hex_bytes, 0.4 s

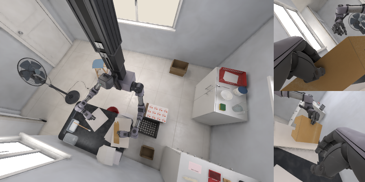R -628 1309 201, 23 95 -20, 72 -31 -62, 30, tips 15 24 125, 23 70 125, 5 70 125, -11 40 66, -27 38 60. L -309 1368 22, -76 64 5, 64 77 -5, 0, tips 15 -40 123, 21 -52 125, 5 -50 125, -12 -43 56, -28 -40 51. Base. Camera 2296, -5 92 39, 100 6 0

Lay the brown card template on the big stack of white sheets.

800800800800800800AEC8008008008008008008008008008008008008008008008229A58E381A84E832FEC800800800800800800800800800800800800800800800800800800
